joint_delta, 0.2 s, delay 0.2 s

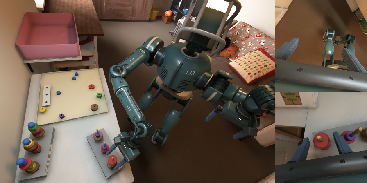R joints 89 3 -94 69 50 -83 -92, 629 -4 121, 61 -21 -77, -32 -95 1, 60. L joints 147 69 -108 121 -54 110 -125, 300 292 320, 0 0 -100, 0 -100 0, 110. Torso joints 295. Base. Camera 753 79 778, -60 -26 -76, -57 80 17

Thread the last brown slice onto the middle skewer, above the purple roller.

R538573529650523434521500 L500499500500500500500500 B500500500
